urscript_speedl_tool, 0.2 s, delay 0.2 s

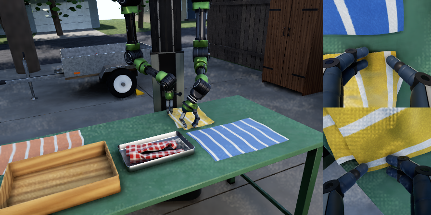R 23 648 1495, 0 100 0, -1 0 -100, 29, tips 0 -24 146, 12 23 147, -12 23 147. L 132 647 1266, 0 100 0, -98 0 -20, 30, tips 0 24 146, 12 -23 147, -12 -23 147. Base. Camera 673, -2 39 92, 100 5 0

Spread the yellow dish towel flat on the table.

speedl(in_tool([0.002, 0.000, 0.012, 0.00, 0.00, 0.00]), a=5) # right
rq_move(195) # right
set_thumb([0.000, 0.000, 0.000]) # right
set_index([0.000, 0.000, 0.000]) # right
set_middle([0.000, 0.000, 0.000]) # right
speedl(in_tool([-0.001, 0.001, 0.014, 0.10, -0.01, 0.02]), a=5) # left
rq_move(195) # left
set_thumb([0.000, 0.000, 0.000]) # left
set_index([0.000, 0.000, 0.000]) # left
set_middle([0.000, 0.000, 0.000]) # left
set_base([0.000, 0.000, 0.00])
